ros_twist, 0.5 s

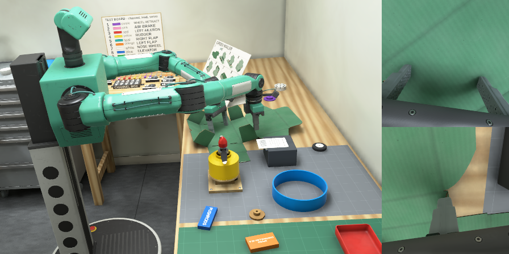R 771 -76 69, 7 -1 -100, 1 -100 1, 0. L 634 64 17, 13 -13 -98, -71 -70 0, 104. Base. Camera 346 -1496 809, 9 89 -44, 99 -13 -7

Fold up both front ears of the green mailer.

right_twist: {linear: {x: -0.133, y: -0.003, z: 0.042}, angular: {x: 0.01, y: -0.39, z: 0.00}}
right_gripper: {position: 0.000}
left_twist: {linear: {x: -0.001, y: -0.001, z: 0.001}, angular: {x: 0.00, y: 0.00, z: 0.00}}
left_gripper: {position: 0.104}
cmd_vel: {linear: {x: 0.000, y: 0.000}, angular: {z: 0.000}}
